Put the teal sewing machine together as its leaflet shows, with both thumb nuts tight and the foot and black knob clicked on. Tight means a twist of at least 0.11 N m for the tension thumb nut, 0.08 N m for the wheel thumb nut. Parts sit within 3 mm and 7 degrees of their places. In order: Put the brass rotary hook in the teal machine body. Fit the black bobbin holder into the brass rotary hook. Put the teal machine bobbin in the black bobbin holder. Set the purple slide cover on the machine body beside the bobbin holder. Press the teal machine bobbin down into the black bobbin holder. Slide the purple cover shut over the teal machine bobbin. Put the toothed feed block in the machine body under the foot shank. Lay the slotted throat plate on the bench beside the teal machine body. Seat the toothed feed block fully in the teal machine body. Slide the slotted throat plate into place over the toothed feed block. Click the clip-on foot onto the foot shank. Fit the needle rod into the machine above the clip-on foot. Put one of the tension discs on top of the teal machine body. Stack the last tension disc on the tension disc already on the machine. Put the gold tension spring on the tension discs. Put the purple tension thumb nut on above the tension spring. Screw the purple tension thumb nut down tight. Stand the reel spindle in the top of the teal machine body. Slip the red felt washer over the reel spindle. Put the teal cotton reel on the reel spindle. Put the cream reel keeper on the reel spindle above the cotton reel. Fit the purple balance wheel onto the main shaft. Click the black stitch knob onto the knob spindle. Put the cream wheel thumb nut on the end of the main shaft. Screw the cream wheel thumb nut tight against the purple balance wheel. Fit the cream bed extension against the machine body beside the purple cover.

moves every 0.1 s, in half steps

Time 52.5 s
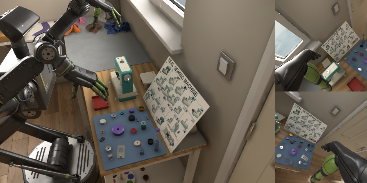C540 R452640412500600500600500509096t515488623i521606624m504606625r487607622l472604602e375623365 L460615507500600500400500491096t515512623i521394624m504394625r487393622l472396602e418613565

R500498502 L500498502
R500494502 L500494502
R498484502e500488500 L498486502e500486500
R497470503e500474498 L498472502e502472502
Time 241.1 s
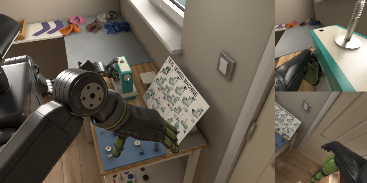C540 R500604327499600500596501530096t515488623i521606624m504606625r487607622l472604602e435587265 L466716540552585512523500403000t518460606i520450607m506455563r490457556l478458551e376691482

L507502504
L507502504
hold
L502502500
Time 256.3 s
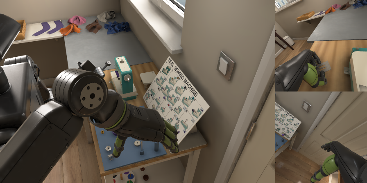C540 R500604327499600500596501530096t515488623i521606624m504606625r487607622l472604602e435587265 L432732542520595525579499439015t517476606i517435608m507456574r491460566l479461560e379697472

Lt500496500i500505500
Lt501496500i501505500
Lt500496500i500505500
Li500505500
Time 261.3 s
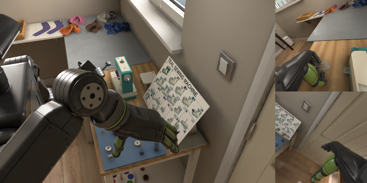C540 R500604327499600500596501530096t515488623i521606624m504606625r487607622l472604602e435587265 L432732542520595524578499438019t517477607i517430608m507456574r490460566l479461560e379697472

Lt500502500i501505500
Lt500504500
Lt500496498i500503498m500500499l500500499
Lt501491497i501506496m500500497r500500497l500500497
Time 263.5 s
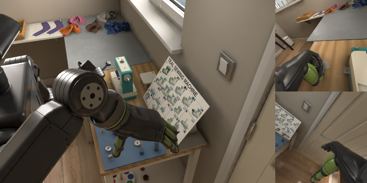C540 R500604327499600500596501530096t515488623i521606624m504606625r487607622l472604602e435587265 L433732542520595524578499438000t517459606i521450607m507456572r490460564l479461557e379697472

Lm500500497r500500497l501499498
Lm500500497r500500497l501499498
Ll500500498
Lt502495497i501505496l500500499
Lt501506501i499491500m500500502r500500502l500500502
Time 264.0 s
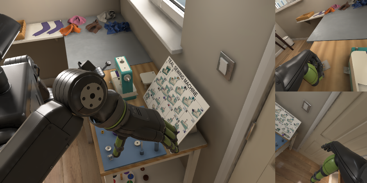C540 R500604327499600500596501530096t515488623i521606624m504606625r487607622l472604602e435587265 L433732542520595524578499438000t517459605i519449607m507456569r491460561l479460554e379697472

Lt499518502i497477501m499499503r499499504l500500502
Lt499523502i498480501m499499503r500500504
Lt498517501i498484500m500500502r500499503l500500502
Lt499510501i499492499m500501503r500500502
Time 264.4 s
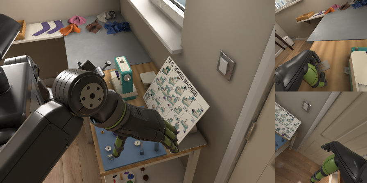C540 R500604327499600500596501530096t515488623i521606624m504606625r487607622l472604602e435587265 L433732542520595524578499438023t516480607i517427608m506456572r490460565l479460557e379697472

Lt500504499l500500502
Lt501502499
hold
Ll500501501
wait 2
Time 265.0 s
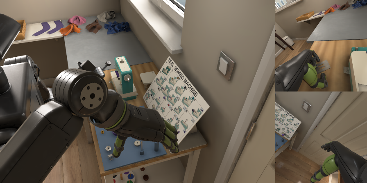C540 R500604327499600500596501530096t515488623i521606624m504606625r487607622l472604602e435587265 L433732542520595524578499438027t517483606i516424607m506456574r490460566l478461559e379697472

L497482495
L491466492l501500500
L490462490
L494466490
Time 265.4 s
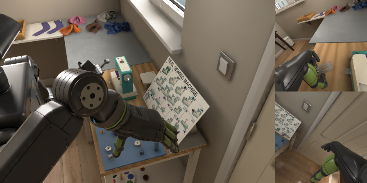C540 R500604327499600500596501530096t515488623i521606624m504606625r487607622l472604602e435587265 L431727540520595525578499438027t517483606i516424607m506456574r490460566l479461559e378697472

L497478495
hold
hold
hold
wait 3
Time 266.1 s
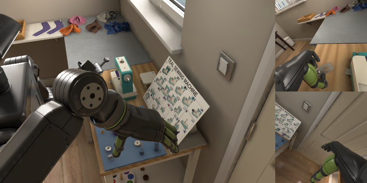C540 R500604327499600500596501530096t515488623i521606624m504606625r487607622l472604602e435587265 L431724539520595524578499438027t517483606i516424607m506456574r490460566l479461559e378697473

L503510507500498500500
L505520513500496500500
L506528511500496500500
L505532507
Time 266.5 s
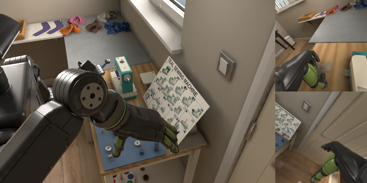C540 R500604327499600500596501530096t515488623i521606624m504606625r487607622l472604602e435587265 L432729541519595525580499440027t517483606i516424607m506456574r490460566l479461559e380697472

L502526502
L500516500
L498508500
hold
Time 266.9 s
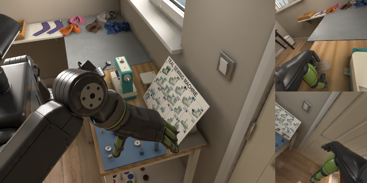C540 R500604327499600500596501530096t515488623i521606624m504606625r487607622l472604602e435587265 L432732542520595525580499440027t517483606i516424607m506456574r490460566l479461559e380697471

hold
Lt500495500i500505500
hold
hold
Li500505500
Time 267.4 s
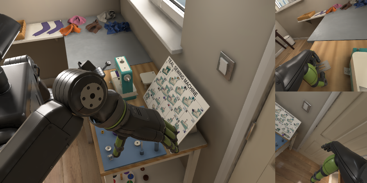C540 R500604327499600500596501530096t515488623i521606624m504606625r487607622l472604602e435587265 L432732542520595525580499440021t516478606i517428608m506456574r490460566l479461559e380697471

Lt500499500i500505500
Lt500499500
Lt500504500i501505500
Lt500499499i500502499
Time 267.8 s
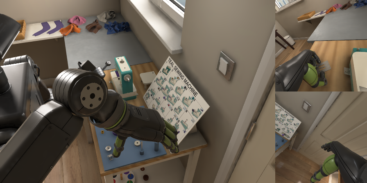C540 R500604327499600500596501530096t515488623i521606624m504606625r487607622l472604602e435587265 L432732542520595525580499440018t516478607i517433608m506456574r490460566l479461559e380697471

Lt501494499i501505498m500500498r500500498l500500498
Lt501489497i501508496m500500497r500500497
Lt501489497i502510495m500500497l501500497
Lt500488496i502512495m500500497r500500497
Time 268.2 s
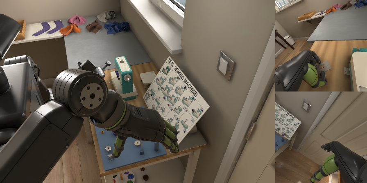C540 R500604327499600500596501530096t515488623i521606624m504606625r487607622l472604602e435587265 L432732542520595525580499440018t517477607i517432608m506456572r490460564l479461558e380697471

Lm500500497r500500497l501499498
Lm500500497l500500498
Li502513494m500500497r500500497l500500498
L500496500m500500497l500500498
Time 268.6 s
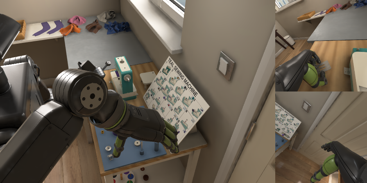C540 R500604327499600500596501530096t515488623i521606624m504606625r487607622l472604602e435587265 L432732542520595525580499440017t517477607i517432608m506456568r490460561l479461555e380697471

L500482500
L500464498500504500500m500500497r500499497l500499498e493492513
L506450493500514500500e482490517
L511446488500526500500
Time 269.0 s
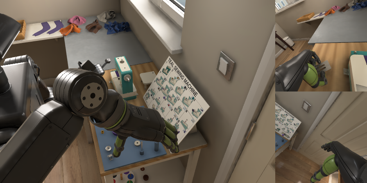C540 R501604327499600500596501530096t515488623i521606624m504606625r487607622l472604602e435587265 L432727541520595524578499438017t517477608i517432608m506456565r490460558l479460553e379696474

L516452485500532500500m500499498r499499499l500499499
L520462484500534500500
L526470483500536500500
L532474484500536500500r500498499l500499499
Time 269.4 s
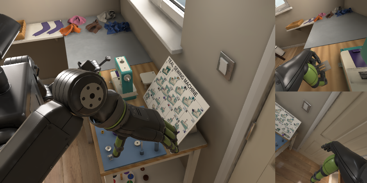C540 R500604327499600500596501530096t515488623i521606624m504606625r487607622l472604602e435587265 L437717537526595518558500419018t517477608i517432608m506455563r490459557l478459551e374695476

L539478488500534500500
L553484493500534500500
L569492505500530500500e527486526
L579498513500524500500e543486528
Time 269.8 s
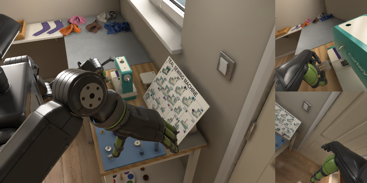C540 R500604327499600500596500530096t515488623i521606624m504606625r487607622l472604602e435587265 L449714536529595512536500407018t517477608i517432608m506455563r490457556l478458551e376692480

L570502515498514498500
L550504513498506498500
L525502507
hold
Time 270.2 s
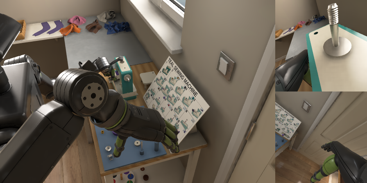C540 R501605327499600500596501530096t515488623i521606624m504606625r487607622l472604602e435587265 L460715538530595509530499405018t517477608i517432608m506455563r490457556l478458551e385691482

hold
hold
hold
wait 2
L500500500
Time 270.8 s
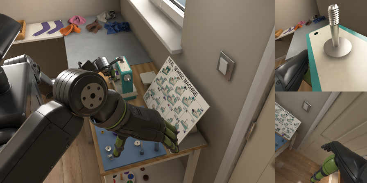C540 R501605327499600500596501530096t515488623i521606624m504606625r487607622l472604602e435587265 L461715538531595509530499405018t517477608i517432608m506455563r490457556l478458551e385691482

L504504501t499488495
L505506503502500500500
L507506504
L506506501
